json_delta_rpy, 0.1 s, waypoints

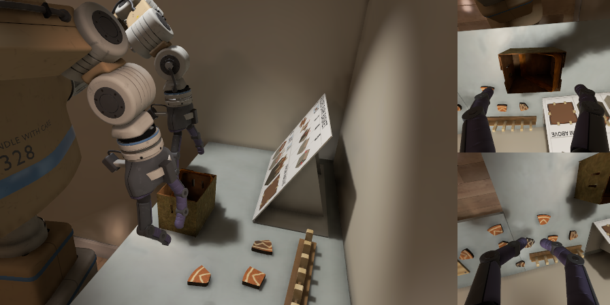R 438 -183 163, 23 9 -97, 38 91 17, 21, tips 0 -19 146, 0 18 146. L 424 67 159, 15 0 -99, 23 97 3, 126, tips 0 78 144, 0 -78 144. Base. Camera 536 -590 495, -3 91 -41, 100 5 6

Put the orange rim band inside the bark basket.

{"right": {"position": {"x": 0.1, "y": 0.4, "z": 0.0}, "rotation": {"roll": 0.1, "pitch": 0.3, "yaw": 0.2}, "index": {"index_x": 0.0, "index_y": 0.1, "index_z": 0.0}}, "left": {"position": {"x": 0.2, "y": -0.2, "z": 2.4}, "rotation": {"roll": 0.1, "pitch": 0.1, "yaw": 0.0}, "thumb": {"thumb_x": 0.0, "thumb_y": -0.2, "thumb_z": 0.1}, "index": {"index_x": 0.0, "index_y": -0.1, "index_z": -0.1}}, "base": {"forward": 0.1, "left": -0.2, "turn_left": 0.0}}
